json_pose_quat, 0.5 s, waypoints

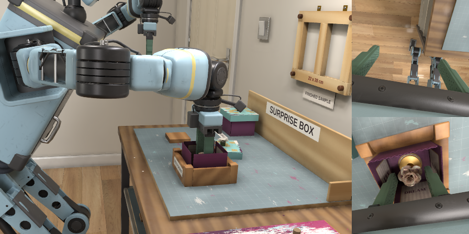R 498 -324 67, 1 0 -100, 14 -99 0, 52. L 366 229 258, 0 0 -100, 0 -100 0, 110. Base. Camera 328 -1199 412, 10 96 -27, 99 -9 4
{"right": {"position": [0.498, -0.324, 0.067], "rotation": [0.002, 0.997, 0.072, 0.003], "gripper": 0.052}, "left": {"position": [0.366, 0.229, 0.258], "rotation": [0.000, 1.000, 0.000, 0.000], "gripper": 0.110}, "base": [0.000, 0.000, 0.000]}

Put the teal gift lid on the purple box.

{"right": {"position": [0.525, -0.266, 0.120], "rotation": [0.001, 0.998, 0.068, 0.005], "gripper": 0.049}, "left": {"position": [0.366, 0.230, 0.258]}, "base": [-0.001, 0.000, 0.000]}
